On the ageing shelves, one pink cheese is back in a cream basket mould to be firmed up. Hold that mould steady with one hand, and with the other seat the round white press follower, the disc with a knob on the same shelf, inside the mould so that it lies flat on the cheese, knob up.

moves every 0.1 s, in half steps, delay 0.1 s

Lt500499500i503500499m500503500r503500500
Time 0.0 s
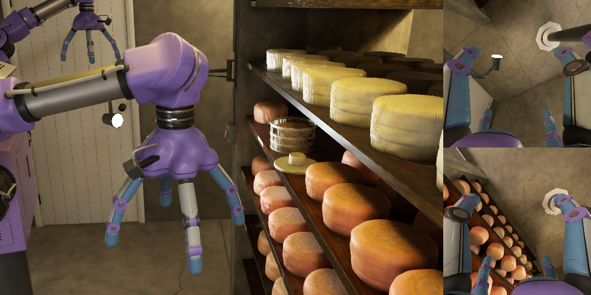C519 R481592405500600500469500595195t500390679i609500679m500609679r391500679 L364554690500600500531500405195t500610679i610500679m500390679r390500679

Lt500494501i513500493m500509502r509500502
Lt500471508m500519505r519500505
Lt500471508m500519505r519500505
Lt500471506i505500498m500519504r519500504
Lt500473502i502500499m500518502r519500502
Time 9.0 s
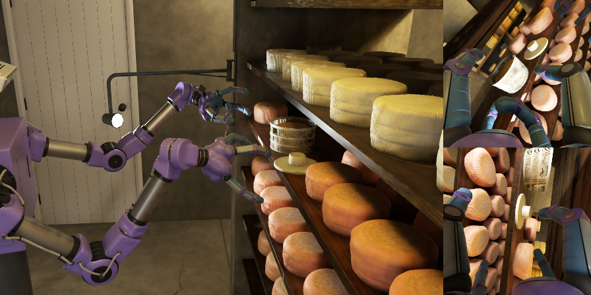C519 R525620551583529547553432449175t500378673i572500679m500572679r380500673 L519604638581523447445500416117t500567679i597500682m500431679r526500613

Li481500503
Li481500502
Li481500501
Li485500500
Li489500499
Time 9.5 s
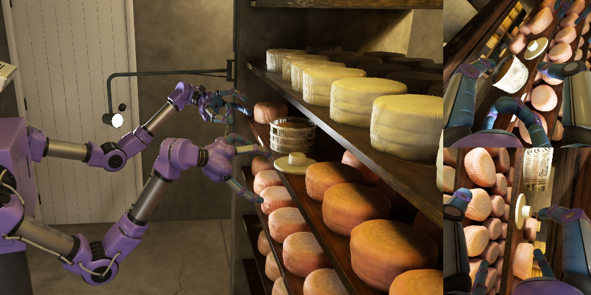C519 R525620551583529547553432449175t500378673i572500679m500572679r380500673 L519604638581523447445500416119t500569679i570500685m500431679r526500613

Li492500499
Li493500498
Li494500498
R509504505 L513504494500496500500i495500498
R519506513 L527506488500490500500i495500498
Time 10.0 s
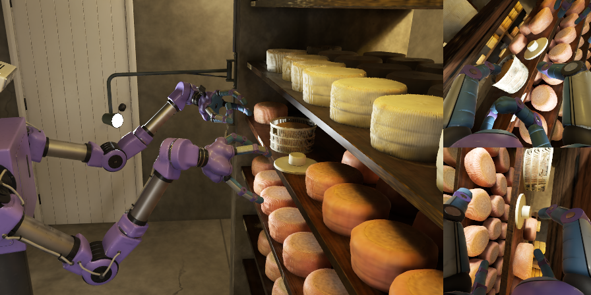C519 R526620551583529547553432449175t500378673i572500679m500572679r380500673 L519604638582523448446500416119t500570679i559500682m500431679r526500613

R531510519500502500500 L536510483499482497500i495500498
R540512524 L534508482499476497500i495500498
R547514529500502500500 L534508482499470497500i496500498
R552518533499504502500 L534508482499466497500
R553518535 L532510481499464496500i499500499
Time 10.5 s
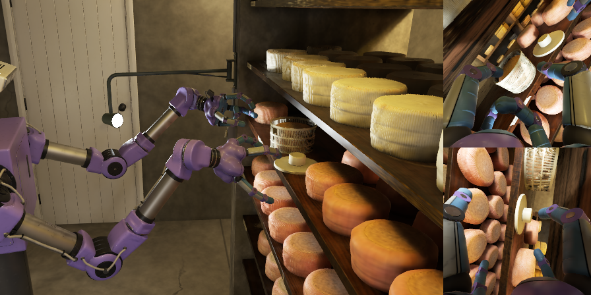C519 R537624558584530545552432448175t500378673i572500679m500572679r380500673 L529607633592521467466500406119t500570679i552500679m500431679r526500613

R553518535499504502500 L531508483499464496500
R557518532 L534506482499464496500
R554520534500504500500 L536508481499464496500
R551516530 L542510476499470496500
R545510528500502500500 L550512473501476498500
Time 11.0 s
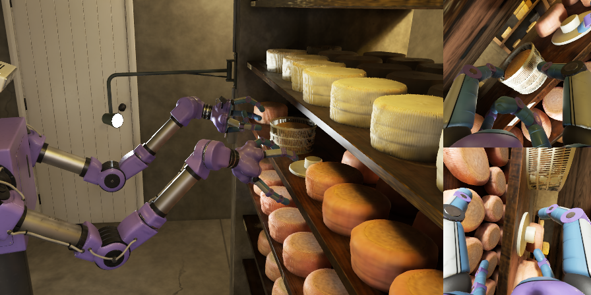C519 R552629566585531542551433447175t500378673i572500679m500572679r380500673 L538609629598518495495500400119t500570679i552500679m500431679r526500613

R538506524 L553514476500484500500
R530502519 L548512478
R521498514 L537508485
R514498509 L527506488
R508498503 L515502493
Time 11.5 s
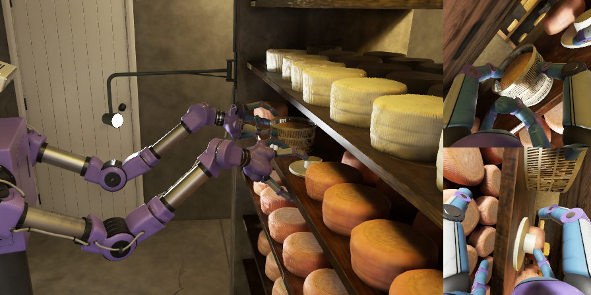C519 R559629571585532542551433447175t500378673i572500679m500572679r380500673 L549611624598518502502500400119t500570679i552500679m500431679r526500613

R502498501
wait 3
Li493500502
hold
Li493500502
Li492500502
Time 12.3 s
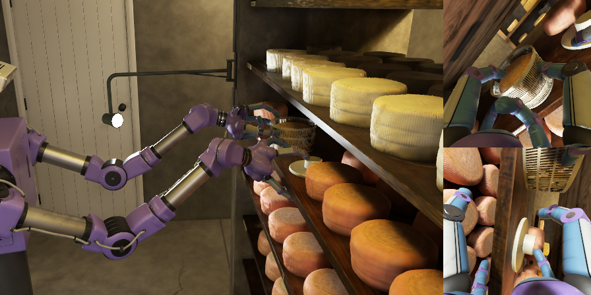C519 R559629571585531542551433447175t500378673i572500679m500572679r380500673 L550612624598518502502500400119t500570679i546500681m500431679r526500613

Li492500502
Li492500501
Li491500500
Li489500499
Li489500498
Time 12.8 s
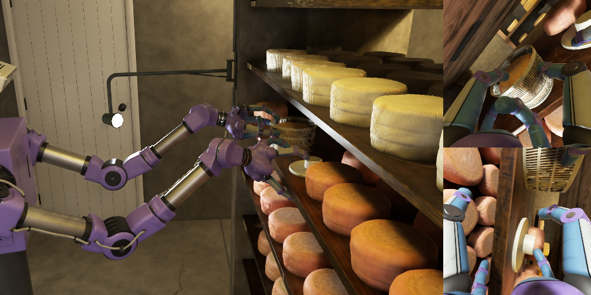C519 R559629571585531542551433447175t500378673i572500679m500572679r380500673 L550612624598518502502500400119t500570679i534500683m500431679r526500613

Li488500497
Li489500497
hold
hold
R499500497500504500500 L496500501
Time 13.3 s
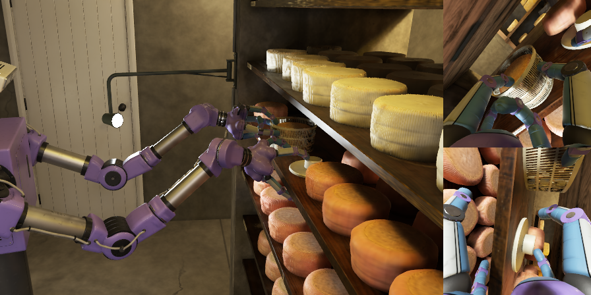C519 R559629571585531542551433447175t500378673i572500679m500572679r380500673 L550612624598518502502500400119t500570679i520500679m500431679r526500613

R498498493501510498500 L491500501
R501500492501518496500 L487502500
R507502492501524496500 L485502499
R513502492501528496500 L484500499i497500498
R517500493502530494500 L481498500i492500496
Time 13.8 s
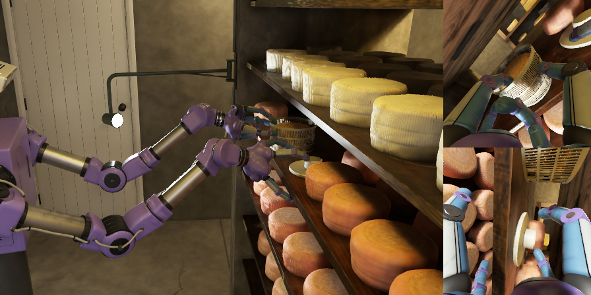C519 R561629568592529528540432438175t500378673i572500679m500572679r380500673 L547612624598518502502500400119t500570679i524500681m500431679r526500613

R522502493502530494500 L481498500i488500494
R526504492501528496500 L483500500i486500493
R532502486501518496500 L484500499i485499492
R535500485499510497500 L485502499i484499492
R528500486 L490502499i484499492
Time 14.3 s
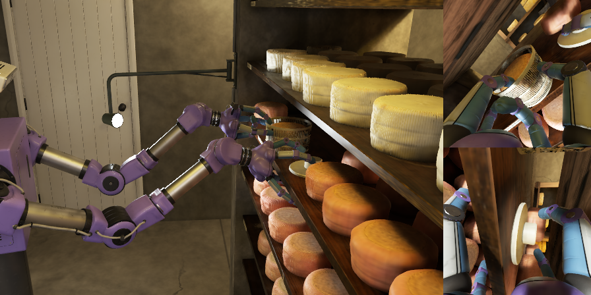C519 R569630564596526509525432431175t500378673i572500679m500572679r380500673 L543611624598518502502500400119t500570679i519499679m500431679r526500613

R517498493 L493504502i486500492
Li487501493
Rt500499499 L496506501i489501493
Rt500498500 L496506501i490501494
Rt500501502r500501501 Li491501495
Rt500505503 Li492501495
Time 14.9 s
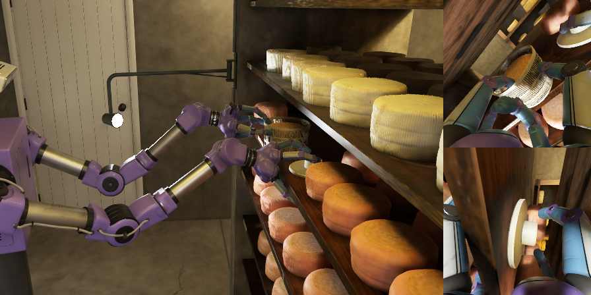C519 R571630564596526509524431431177t500375672i572500679m500572679r379500673 L543611624598518502502500400119t500570679i519500678m500431679r526500613

Rt500503502 Li508500500
Rt500498499
Li518500506
Li518500506
Li518500505
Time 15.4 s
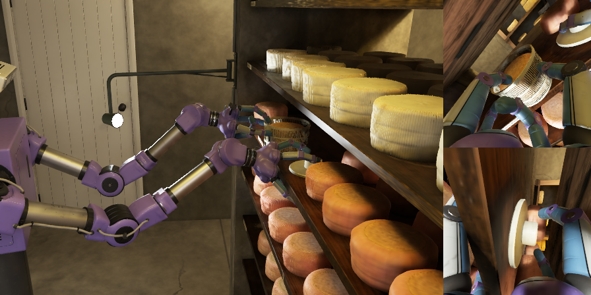C519 R571630564596525509524431432178t500375672i572500679m500572679r378500674 L542612624598518502502500400119t500570679i535500683m500431679r526500613

Li518500504
Li519500503
Li519500502
Li519500501
Li519500500
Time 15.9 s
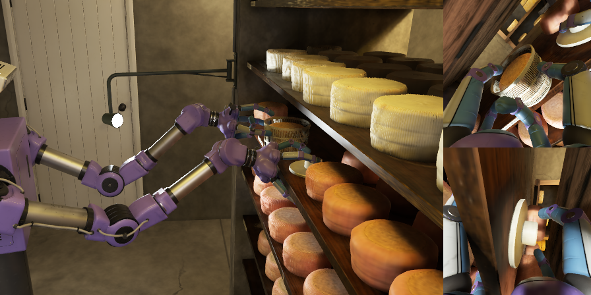C519 R571630564596525509524431431178t500375672i572500679m500572679r379500674 L542612624598518502502500400119t500570679i562500687m500431679r526500613

Li519500500
Li519500499
Li519500498
Li504500500
L497500503500502500500i504500499
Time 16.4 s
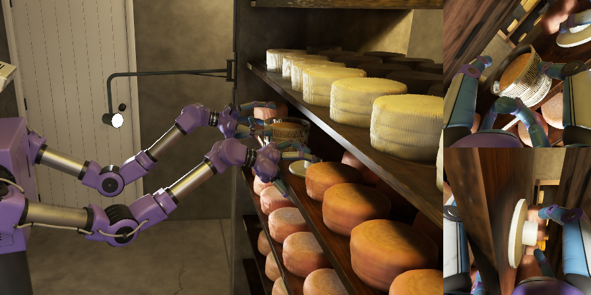C519 R571630564596525509524431431178t500375672i572500679m500572679r379500674 L542612624598518502502500400119t500570679i588500686m500431679r526500613

L494498506500506500500i504500499
L493498514500512500500i504500499
L493498519500520500500i504500499
L495498521500528500500i504500499
L496496524501532498500i504500499
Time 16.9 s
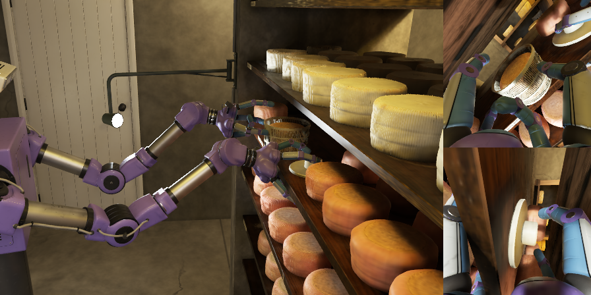C519 R571630564596525509524431431178t500375672i572500679m500572679r379500674 L541611627598518489489500401119t500570679i592500685m500431679r526500613

L500496525501534498500i504500499
L502496524500536500500i504500499
L504494525500536500500i504500499
L505494523498534499500
L505496521498532499500i503500499
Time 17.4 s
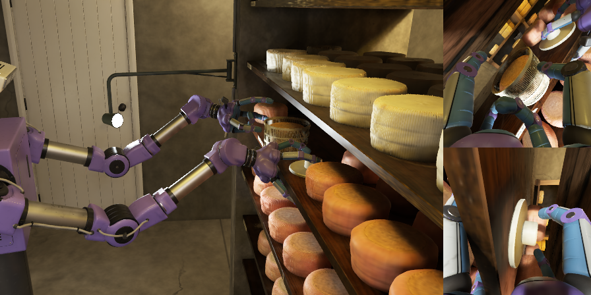C519 R571630564596525509524431431178t500375672i572500679m500572679r379500674 L541610632590517460459500409119t500570679i597500684m500431679r526500613

L506496519500528500500
L507496517500522500500i503500499
L504496512500518500500i503500499
L504496508500510500500
L503496503500504500500i503500499
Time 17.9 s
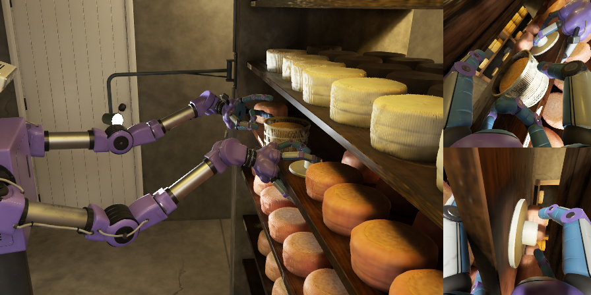C519 R571630564596525509524431432178t500375672i572500679m500572679r379500674 L542609636581516443443500418119t500570679i601500683m500431679r526500613

L504500501
Li502500499
Li502500499
Li502500499
Li503500499
Lt500497501i503500499m500502501
Lt500498501i503500499m500501501
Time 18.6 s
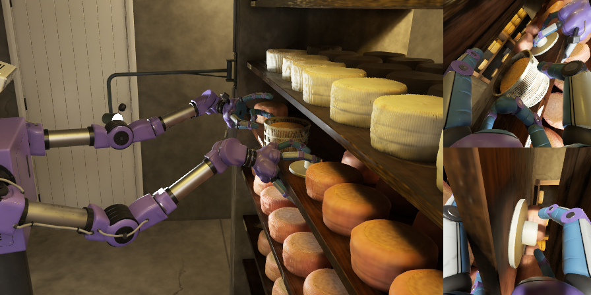C519 R571630564596525509524431431178t500375672i572500679m500572679r379500674 L543609636581516443442500418119t500569679i605500681m500431679r526500613

Lt500498501
Lt500498501i502500499m500501501
Lt500498501i502500499
Lt500498501i502500499
Lt500498501i502500499m500501501
Lt500498501i503500499m500501501
Lt500498501
Lt500498501i503500499m500501501
Lt500498501m500501501
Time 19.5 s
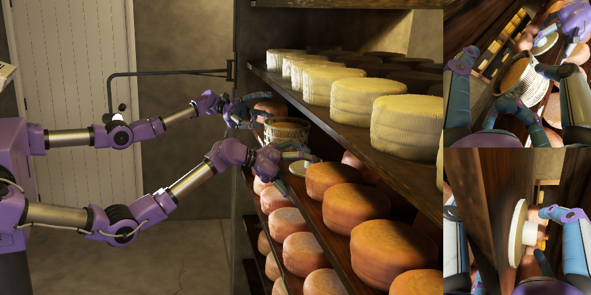C519 R571630564596525509524431431178t500375672i572500679m500572679r379500674 L543609636581516443442500418110t500563683i612500679m500433682r526500613

Lt500498501m500501501
Lt500498501i501500499m500501501
Rt500503500i486500500m500486500r501499499 Lt500498501i501500499m500501501
Rt500502500i493500503m500493503 Lt500498501i501500499m500501501
Rt500501499i493500503m500493503r500499498 Lt500497501i502500499m500501501
Rt500499499i493500503m500493503r500500499 Li503500499m500501501
Rt500496498i493500502m500493502 Lt500497501i503500499m500501501
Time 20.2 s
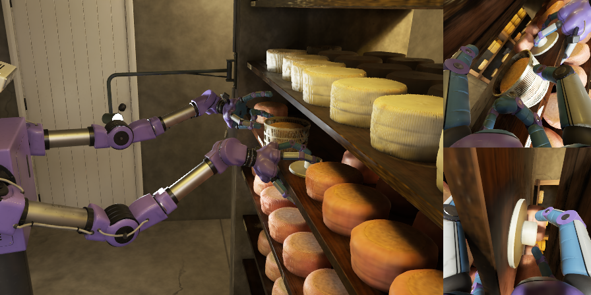C519 R571630563596525509524431431168t500376672i564500681m500564681r380499672 L543609636581516443442500418105t500559684i613500677m500434684r526500613

Rt500502502i493500502m500493502r501501502 Lm500501501
Rt500508505i493500502m500493502r506502504 Lt500497501i501500499m500501501
Rt500512508i493500502m500493502r506502505 Li501500499
Lt500497500i501500499m500502500
Rt500494497i492500502m500492502r497499499 Lt500497500i503500498m500503500
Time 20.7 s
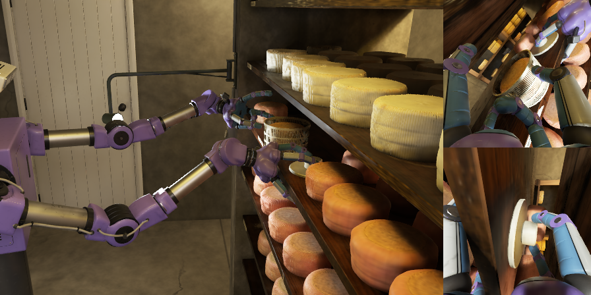C519 R570630564596526509525431432152t500382676i554500685m500554685r383501675 L543609636581516443442500418100t500555686i616500676m500435685r526500613

Rt500483489i492500501m500492501r493498495
Rt500481488i490500501m500492502 Lt500497500i503500499m500502500
Rt500479484i489501500m501492501r494499495 Lm500502500
Rt500484488i488503499m502490500r495500497 Lt500497500m500502500
R496498499t500494496i488504498m503489499r499501499 L501500498m500502500
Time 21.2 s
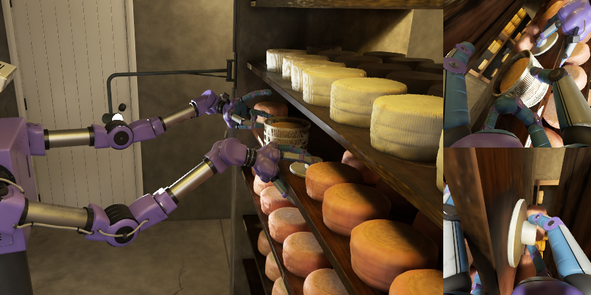C519 R571629564596525509524431431170t500359662i547498687m498549688r376499671 L543609636581516443442500418093t500551685i620500674m500438685r526500613

R485494499t500511509m504490499r503503503 Lt500497500m500502500
R472488495 Lm500502500
R462486487500498500500 Lt500497500m500502500
R452482479500496500500
R440476473500490500500 Lt500497500
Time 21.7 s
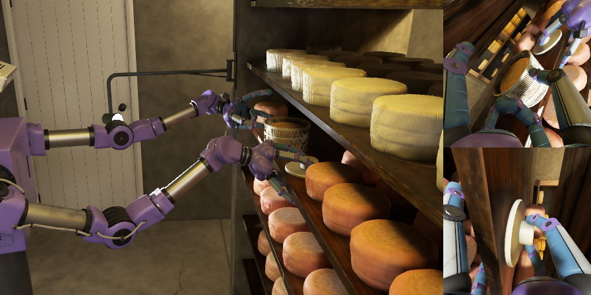C519 R564627562596526510525431432160t500367668i544496687m495546688r378501673 L543609636581516443442500418088t500547685i620500674m500440685r526500613

R427468473500482500500
R420460474499474502500 Lt500497500
R429456486499468502500 L500500500
R445454500499468502500 Lt500497500m500502500
R462452519499468502500
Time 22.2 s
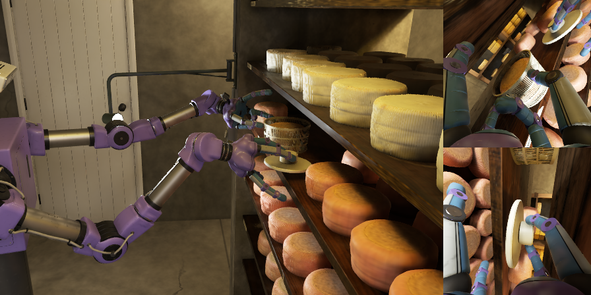C519 R546619558592527529540432439159t500367668i543495687m495546688r378502673 L543609636581516443442500418084t500544685i620500674m500440685r526500613

R472444539499464504500 Lt500497500
R482440557499462504500
R494438572499462502500 Lt500497500
R505442584499466502500
R515446590499470502500 Lt500497500
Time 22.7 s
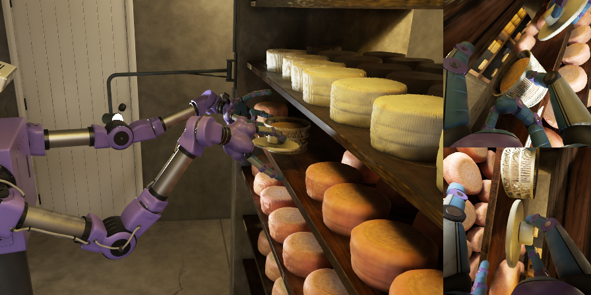C519 R540605572577530556558432455159t500367668i543495687m495546688r378502673 L543609636581516443442500418079t500540685i620500674m500441685r526500613

R522456594499474502500 Lt500497500
R530466597502480501500 Lt500497500
R536480597502488501500 Lt500496499
R541494597 Lt500495499
R541504590501498498500
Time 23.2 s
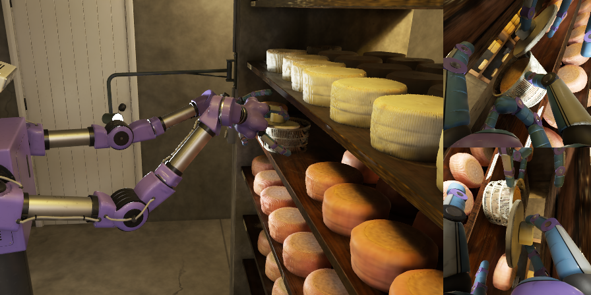C519 R548597597566532568567433467160t500367668i543495687m495546688r378502673 L543609636581516443442500418075t500536685i620500674m500441685r526500613

R539510583
R535512571 Lt500498500
R526510560 Lt500499500
R520506547
R514504532 Lt500497499
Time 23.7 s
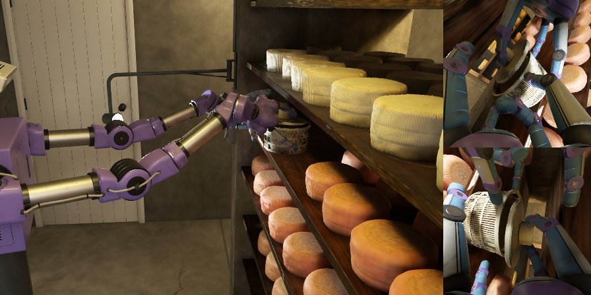C519 R557601617566532568567433467160t500367668i543495687m495546688r378502673 L543609636581516443442500418073t500534685i620500674m500441685r526500613

R509502518
R504498508
Lt500498499
hold
hold
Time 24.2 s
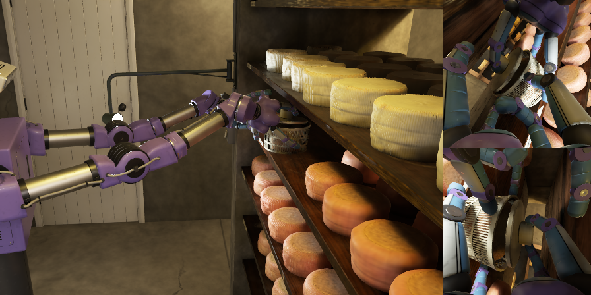C519 R559601620566532568566433467160t500367668i543495687m495546688r378502673 L543609636581516443442500418073t500533685i620500674m500441685r526500613

R501508498 Lt500499500
R499518496
R501524496
R501520498
R500518500
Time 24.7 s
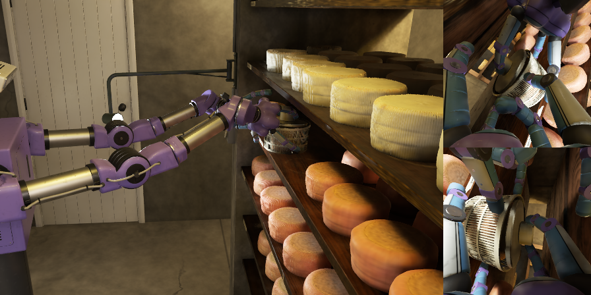C519 R559605619566532568566433467160t500367668i543495687m495546688r378502673 L543609636581516443442500418073t500533685i620500674m500441685r526500613

R500516500
hold
R500504500
hold
hold
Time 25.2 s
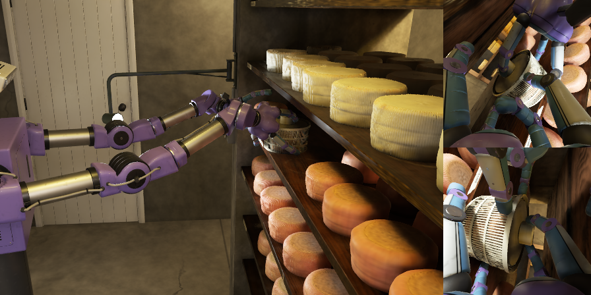C519 R559607619566531568566433467160t500367668i544496687m496547688r378502673 L543609636581516443442500418073t500533685i620500674m500441685r526500613

Rt500503501i513500501m500515501r501498501
Ri512501500m501512500
Ri508503499m504508499
R502502501i508502498m502508498r501498499
Ri508501498m501508498r499498498
R500502500i511499499m499509498r497498497
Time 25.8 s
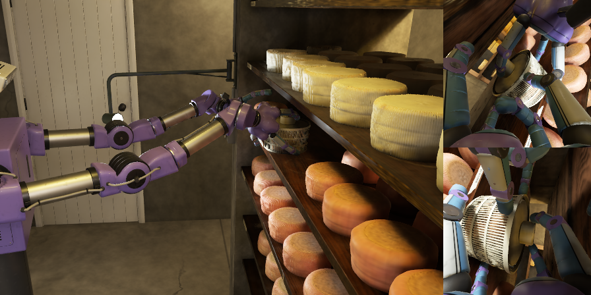C519 R559607620566531568566433467169t500371669i555499686m498559688r380500674 L543609636581516443442500418073t500533685i620500674m500441685r526500613

Ri513499499m499511498r497498497
Ri514499499m500512498r497498498
Ri514500499m500511499r497499500
Rt500501500r503499503
Rr506499505
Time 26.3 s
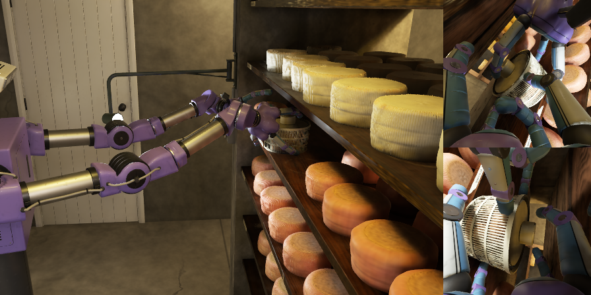C519 R559607620566531568566432467185t500371669i574498684m498575685r379500673 L543609636581516443442500418073t500533685i620500674m500441685r526500613

Rt500502501r504500504
Rt500502501r502500502
Rr497501499 Lt500502500m500496500
Rr494501496
Rt500501500r494501495
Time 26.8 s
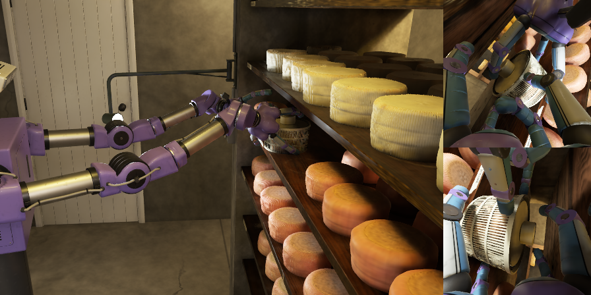C519 R559607620566531568566433467184t500373670i577498684m498577685r382501676 L543609636581516443442500418076t500534685i620500674m500439685r526500613

Rr494500495 Lt500502500m500496500
Rr494498495 Lm500496500
Rr494497495 Lt500502500m500496500
Rr495496497 Lt500502500m500496500
Rr497496499 Lm500496500
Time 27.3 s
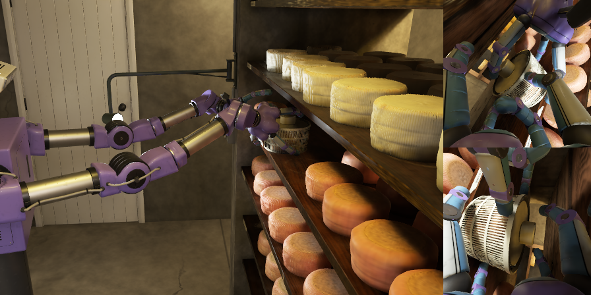C519 R559607620566531568566432467183t500374670i577498684m498577685r378500671 L543609636581516443442500418084t500537685i620500674m500433685r526500613

Rr502496502 Lt500502500m500496500
Rr506496505 Lm500496500
Rr506496505 Lt500502500m500496500
Rr506498505 Lm500496500
Rr502500502 Lt500502500m500496500
R500500500r498501498 Lm500496500
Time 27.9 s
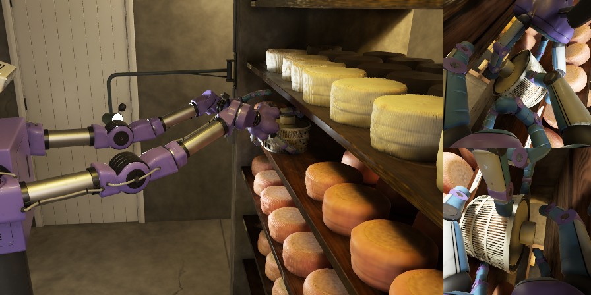C519 R559607619566532568566432467183t500374670i577498684m498577685r384498677 L543609636581516443442500418093t500540685i620500674m500427685r526500613

R494496494r494503495 L494500504t500502500m500496500
R486492485r494503495 L485498506m500496500
R476486473i501501498m501502498r495501497 L473498510t500502500m500496500
R465484460i504501497m502507497r499500499 L466496514m500496500
R455484446i506501497m502507497 L456496518t500502500m500496500
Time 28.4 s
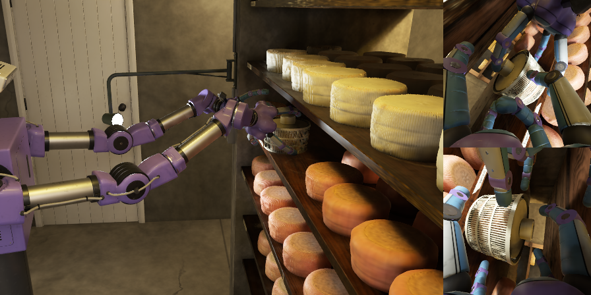C519 R554605614566531568566433467184t500374670i578499683m499578684r378501673 L538609638581516443443500418101t500543685i620500674m500421685r526500613

R448488437i503501497m501506497r501499501 L449494518500502500500
R439490430m501502497 L442496520t500502500
R435496425i498501498 L436494525m500498500
R432498421m500498498 L434494526t500502500
R432502421m500497498 L434492526
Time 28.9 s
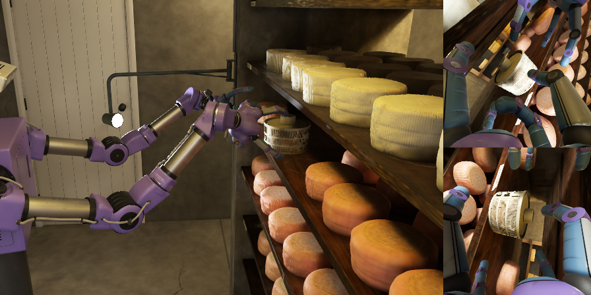C519 R537603596566531568566433467189t500374670i580500679m500583680r379500673 L523607644581516443442500418107t500545685i620500674m500418685r526500613

R439502426t500501501m500497499 L440494521t500502500
R444502434 L445494519m500499500
R454502444t500501500 L456496518t500502500
R461502455 L462496517
R471500467 L473498512m500499500
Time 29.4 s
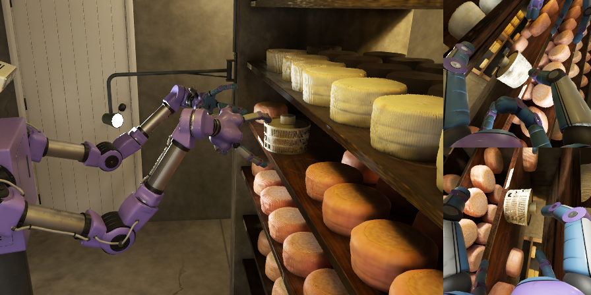C519 R523604579566531568566433466185t500375671i579500679m500580679r379500674 L509605649581516443442500418110t500548685i620500674m500417685r526500613

R479498476 L480498508t500502499m500499499
R487498487 L488498504
Lm500499499
R500500500 Lt500502499m500498499
Lm500497499
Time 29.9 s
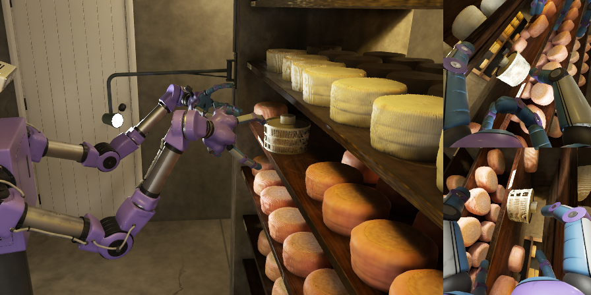C519 R520604576566531568566433467185t500375670i579500679m500580679r379500674 L506605650580516443442500419114t500550684i620500674m500416684r526500613

hold
Lt500502499m500497499
Lm500497499
Lm500496499
Lt500502499m500496499
Lm500496499
Lm500496499
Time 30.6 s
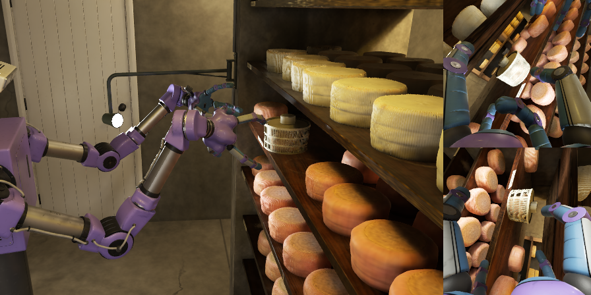C519 R520604576566531568566433467185t500375670i579500679m500580679r379500674 L506605650580516443442500419124t500553682i620500674m500410683r526500613

Lt500502499m500496499
Lm500496499
hold
Lt500502499m500497499
Lm500497499
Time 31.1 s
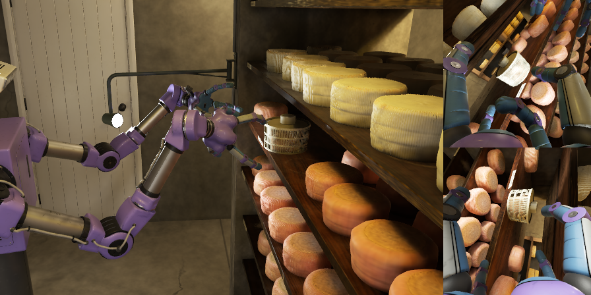C519 R520604576566531568566433467185t500375670i579500679m500580679r379500674 L506605650580516443442500419130t500555681i620500674m500405681r526500613

Lm500497499
